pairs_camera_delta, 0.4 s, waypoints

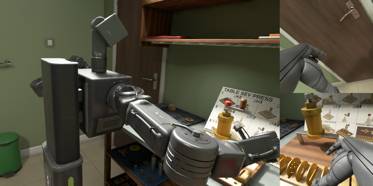R 337 221 709, -50 54 68, 76 -12 64, 42, tips 13 2 105, 12 76 105, 5 36 62, -9 33 55, -18 33 50. L -351 -114 1415, 11 85 52, -46 51 -73, 81, tips 13 10 103, 18 -89 104, 3 -90 105, -11 -90 102, -24 -88 86. Base. Camera 1304, 6 -97 -24

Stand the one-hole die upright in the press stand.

R: position x=-10 y=-4 z=+5 rotation rx=-0.8 ry=-1.3 rz=-1.2 grip=-5 thumb thumb_x=+0 thumb_y=+4 thumb_z=+0 index index_x=+0 index_y=-5 index_z=+0 middle middle_x=+0 middle_y=+0 middle_z=-1 ring ring_x=+0 ring_y=+1 ring_z=-1 little little_x=+0 little_y=+1 little_z=-1 | base forward=+0 left=+0 turn_left=+0.0
